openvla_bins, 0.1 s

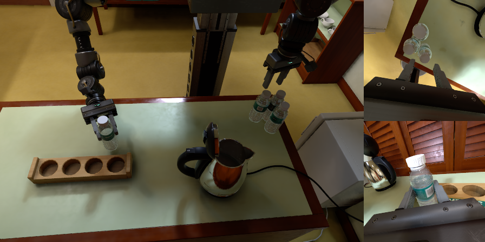R -248 42 787, 43 78 -45, -90 32 -31, 44. L 318 -134 827, -5 60 80, -92 27 -27, 48. Camera 1568, 5 -60 -80

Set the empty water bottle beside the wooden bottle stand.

128 128 128 128 128 128 94 128 128 128 128 128 128 111
